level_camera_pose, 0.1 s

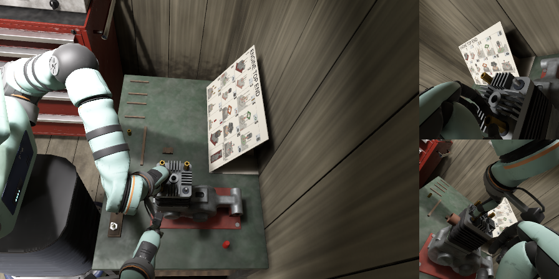R -40 715 145, 7 98 20, 34 -21 91, 14, tips 14 20 91, 14 58 92, 6 36 62. L -33 752 300, 3 100 5, -47 5 -88, 3, tips 14 -27 90, 17 -48 91, 6 -37 58. Base. Camera 1797, 11 85 52, 99 -13 0
R490679286507598520534479591014t500500500i500500500m500500500 L492688325503600505453505412003t500500500i500500500m500500500 B500500500

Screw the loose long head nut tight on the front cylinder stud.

L492688325504600503417505444001t501497499i499504498m500500498
